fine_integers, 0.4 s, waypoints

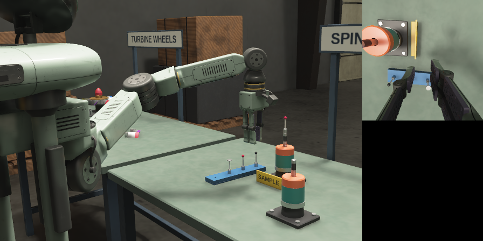R 812 -122 159, 0 0 -100, -99 12 0, 28. Base. Camera -276 -879 502, 69 69 -21, 70 -71 -3
81212,-12184,15944,20804,-23474,-10,2782,0,0,0

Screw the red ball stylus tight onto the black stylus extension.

84909,-6408,13168,27476,-15282,-8,2786,-16,-12,-2
